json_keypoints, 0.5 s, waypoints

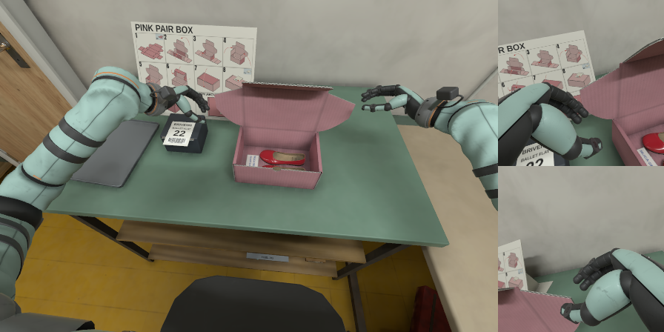R 577 -237 1068, 18 90 -40, 98 -19 0, 30, tips 13 18 104, 18 60 105, 3 61 105. L 518 167 1048, 8 -60 -80, -100 -8 -4, 32, tips 13 -17 104, 17 -61 105, 3 -62 105. Base. Head 6 50. Camera 109 8 1408, 58 6 -81, 10 -100 -1
{"right": {"points": [556.1, -344.8, 1115.9, 552.9, -232.1, 1067.7, 601.8, -241.7, 1067.8], "thumb": [12.5, 18.1, 104.2], "index": [17.7, 60.4, 105.3], "middle": [3.3, 60.6, 105.3]}, "left": {"points": [508.5, 238.1, 1143.8, 492.5, 164.5, 1046.9, 544.2, 168.7, 1049.1], "thumb": [12.9, -17.0, 104.3], "index": [17.4, -61.1, 105.1], "middle": [3.1, -61.7, 104.8]}, "base": [0.0, 0.0, 0.000], "head": [0.099, 0.866]}

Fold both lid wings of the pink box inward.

{"right": {"points": [556.3, -345.9, 1115.0, 553.0, -233.2, 1066.9, 602.0, -242.8, 1067.0], "thumb": [12.6, 17.9, 104.2], "index": [17.6, 60.1, 105.3], "middle": [3.4, 60.3, 105.3]}, "left": {"points": [564.1, 282.3, 1118.5, 557.0, 170.9, 1067.9, 606.7, 179.0, 1068.1], "thumb": [12.8, -17.5, 105.0], "index": [17.4, -60.8, 105.9], "middle": [3.1, -60.6, 104.0]}, "base": [-0.7, -0.8, 0.000]}
